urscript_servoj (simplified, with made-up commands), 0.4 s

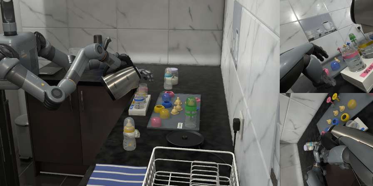R joints 50 11 -49 104 30 -60 150, 549 245 290, 7 100 -7, 67 -10 -73, 0, tips 38 73 97, 23 39 103, 6 35 70, -13 34 64. L joints 27 43 10 54 110 -59 -69, 692 427 86, 50 -50 -71, -67 29 -68, 68, tips 16 -4 123, 27 -88 125, 6 -89 125, -13 -40 67. Torso joints 718. Base. Camera 837 -1664 727, -8 94 -32, 100 8 -1
right: servoj([0.8686, 0.1861, -0.8518, 1.8132, 0.5308, -1.0550, 2.6224])
right: rq_move(255)
right: set_thumb([0.038, 0.073, 0.097])
right: set_index([0.023, 0.039, 0.103])
right: set_middle([0.006, 0.035, 0.070])
right: set_ring([-0.013, 0.034, 0.064])
left: servoj([0.4737, 0.7431, 0.1729, 0.9494, 1.9278, -1.0231, -1.2103])
left: rq_move(74)
left: set_thumb([0.016, -0.004, 0.123])
left: set_index([0.027, -0.088, 0.125])
left: set_middle([0.006, -0.089, 0.125])
left: set_ring([-0.013, -0.040, 0.067])
set_torso([0.718])
set_base([0.000, 0.000, 0.0000])

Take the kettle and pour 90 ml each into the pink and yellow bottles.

right: servoj([0.8476, 0.2356, -0.8425, 1.8770, 0.5430, -1.0789, 2.6115])
right: set_thumb([0.035, 0.084, 0.084])
right: set_index([0.022, 0.032, 0.098])
right: set_middle([0.006, 0.037, 0.068])
right: set_ring([-0.013, 0.035, 0.058])
left: servoj([0.4659, 0.7433, 0.1734, 0.9619, 1.9285, -1.0196, -1.2063])
left: set_thumb([0.016, -0.004, 0.124])
left: set_index([0.028, -0.089, 0.125])
left: set_ring([-0.013, -0.040, 0.066])
set_base([0.000, 0.000, 0.0001])
